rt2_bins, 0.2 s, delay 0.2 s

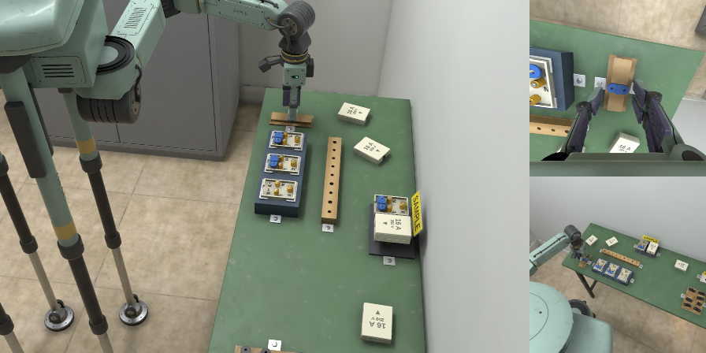R 627 190 47, 0 0 -100, 2 100 0, 48. Base. Camera 502 -1036 993, 3 72 -70, 100 -4 1

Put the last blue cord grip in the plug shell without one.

0 128 128 125 128 128 128 152 128 128 128
